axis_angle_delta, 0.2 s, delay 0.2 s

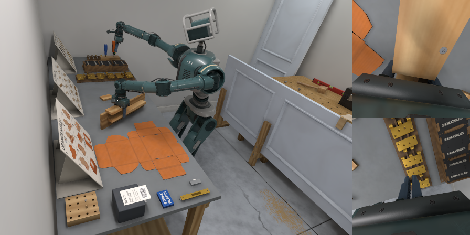R 410 -711 258, 17 -2 -99, -10 -99 1, 6. L 535 -3 62, 0 0 -100, 57 -82 0, 58. Base. Camera 856 1319 889, -42 -75 -52, -90 41 14

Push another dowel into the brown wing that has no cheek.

right position: -0.1 0.8 2.2; rotation: -0.20 0.05 0.98 8.8; gripper: 0.0
left position: 0.0 0.1 0.0; rotation: 0.47 -0.85 0.24 0.1; gripper: 1.8
base: 0.0 0.0 0.0
